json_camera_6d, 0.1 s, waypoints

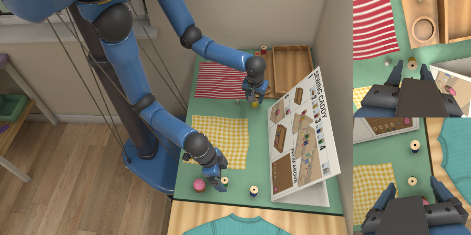R 167 210 1007, 47 57 67, -15 81 -57, 94. L 344 -85 1227, 22 47 85, 85 33 -40, 48. Base. Camera 1026, -15 -59 -79
{"right": {"position": [0.167, 0.210, 1.007], "rotation": [0.868, -0.171, -0.466, -0.150, 0.805, -0.574], "gripper": 0.094}, "left": {"position": [0.344, -0.085, 1.227], "rotation": [0.468, -0.820, 0.329, 0.855, 0.326, -0.404], "gripper": 0.048}, "base": [0.000, 0.000, 0.000]}

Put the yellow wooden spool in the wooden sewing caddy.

{"right": {"position": [0.167, 0.210, 1.007], "rotation": [0.868, -0.171, -0.466, -0.150, 0.805, -0.574], "gripper": 0.094}, "left": {"position": [0.345, -0.080, 1.234], "rotation": [0.458, -0.822, 0.339, 0.860, 0.314, -0.402], "gripper": 0.048}, "base": [0.000, 0.000, 0.000]}
